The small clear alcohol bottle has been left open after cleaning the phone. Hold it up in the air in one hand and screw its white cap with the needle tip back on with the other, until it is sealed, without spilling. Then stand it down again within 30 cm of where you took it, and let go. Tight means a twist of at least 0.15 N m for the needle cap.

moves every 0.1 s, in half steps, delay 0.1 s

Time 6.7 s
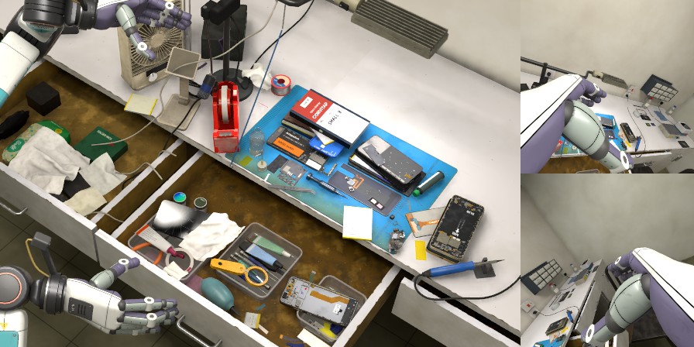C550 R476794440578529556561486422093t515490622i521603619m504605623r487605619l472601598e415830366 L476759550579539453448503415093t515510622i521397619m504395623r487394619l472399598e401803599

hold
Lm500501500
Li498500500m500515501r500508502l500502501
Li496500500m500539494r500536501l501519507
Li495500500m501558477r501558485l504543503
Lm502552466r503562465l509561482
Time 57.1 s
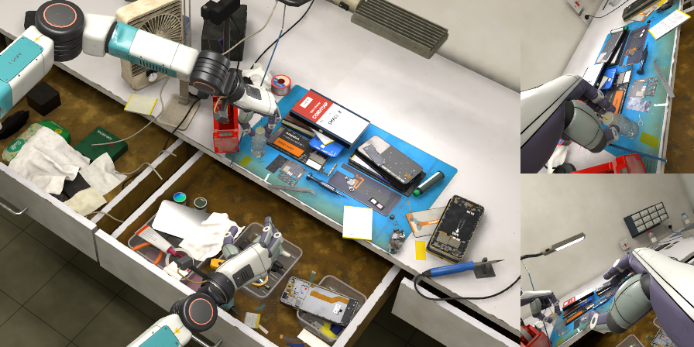C550 R517840503505524597594466504056t515512622i521584623m504583623r487584620l472584606e433834402 L521858584502600505402503482024t515471622i524431623m506432623r491470572l483469563e416797593

Lt500504500i500498500m500498500r500499503
Lr500499503l500499502
L498490499500498500500t500499500r500499503l500499502
L498466499l500499502
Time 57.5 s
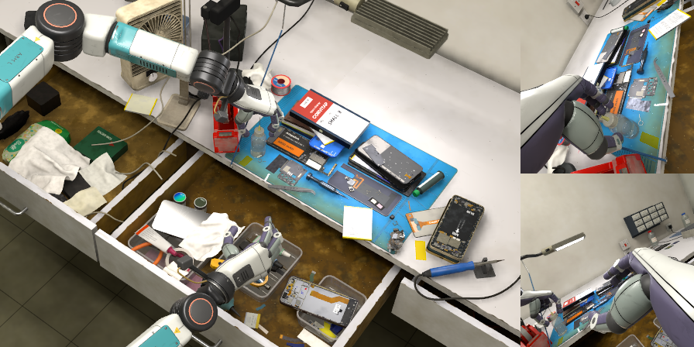C550 R517840503505524597594466504056t515512622i521584623m504583623r487584620l472584606e433834402 L521858584502600505402503482042t515481622i524425623m506424623r491469576l482468566e416797593

L499440497l500499504
L498422493
L497422482
L496432467l500500501
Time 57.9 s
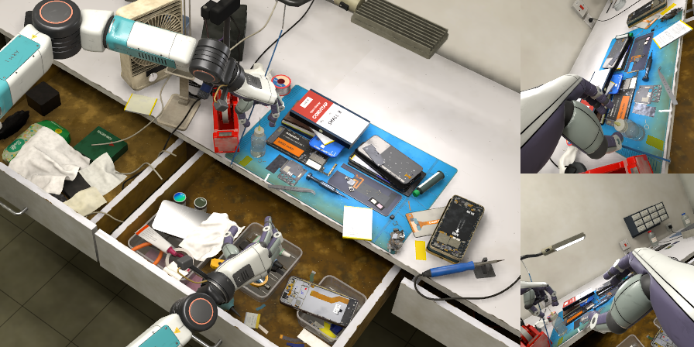C550 R517840503505524597594466504056t515512622i521584623m504583623r487584620l472584606e433834402 L521847584502600505402503481040t515480622i524425623m506425623r491468578l482468570e415795594

L495446458
Re501500498 L496458463e506482496
L498472474
hold
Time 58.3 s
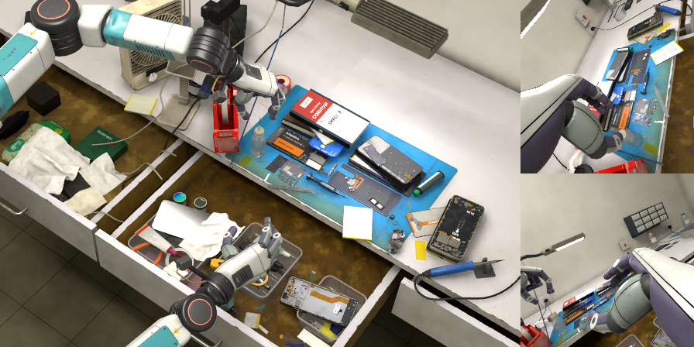C550 R517840503505524597594466504056t515512622i521584623m504583623r487584620l472584606e432834401 L521834575502600505402503482040t515480622i524425623m506425623r491468578l482468570e417792593

hold
hold
L498498499
hold
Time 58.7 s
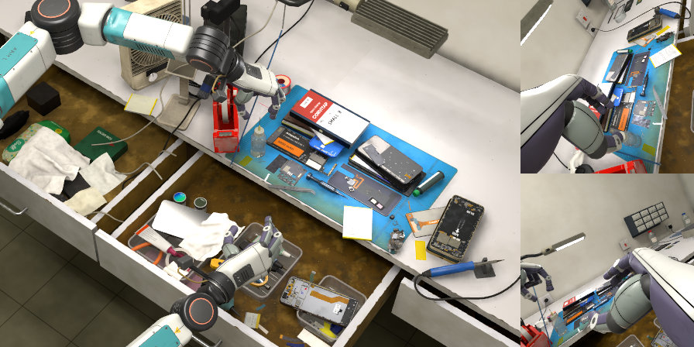C550 R517840504505524597594466504056t515512622i521584623m504583623r487584620l472584606e433834402 L521833574502600505402503481040t515480622i524425623m506425623r491468578l482468570e417792593

L499498497
hold
hold
hold
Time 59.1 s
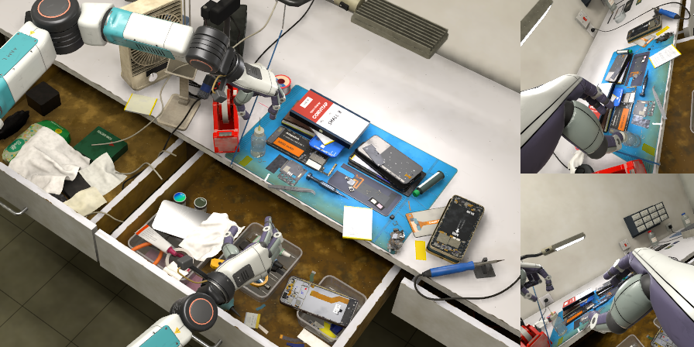C550 R517840503505524597594466504056t515512622i521584623m504583623r487584620l472584606e433834401 L520833574502600505402503481040t515480622i524425623m506425623r491468578l482468570e417791593

hold
hold
hold
hold
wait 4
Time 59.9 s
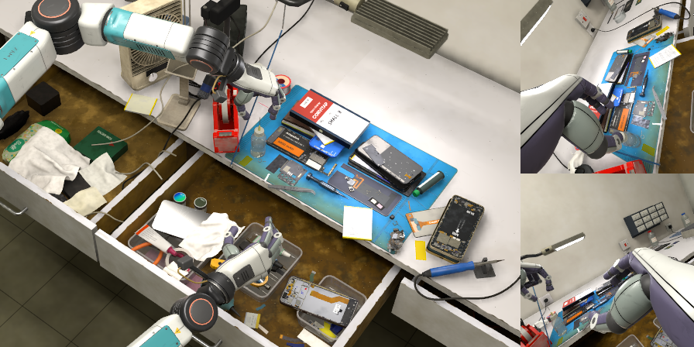C550 R517840503505524597594466504056t515512622i521584623m504583623r487584620l472584606e433834401 L521833574502600505402503481040t515480622i524425623m506425623r491468578l482468570e417791593

R498498499 L497498501
hold
hold
L501498498
hold
hold
hold
hold
hold
hold
hold
hold
hold
hold
hold
hold
hold
R497498501 L497498501
R499500504 L499500504
hold
hold
hold
hold
hold
R499498497
hold
hold
hold
hold
hold
hold
hold
hold
hold
hold
hold
hold
hold
hold
hold
hold
hold
R500498500 L500498500
hold
hold
L498500499
hold
R498500499
hold
hold
R498498499
hold
hold
hold
hold
hold
hold
R499498502
L500498500
hold
hold
hold
hold
hold
hold
hold
hold
hold
R498498499
hold
R501500498
hold
R499498497 L498498499
hold
hold
hold
R499498504
hold
hold
hold
R498500499
hold
hold
hold
hold
hold
hold
L498498499
R500498500
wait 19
R498500499 L501500498
R501500498 L501500496
hold
R499498497
R498498499 L500498500
hold
R499498504 L497498501
hold
hold
R499500497
hold
hold
hold
hold
hold
hold
R497498501 L498498499
hold
hold
hold
hold
hold
hold
hold
R500498500
done
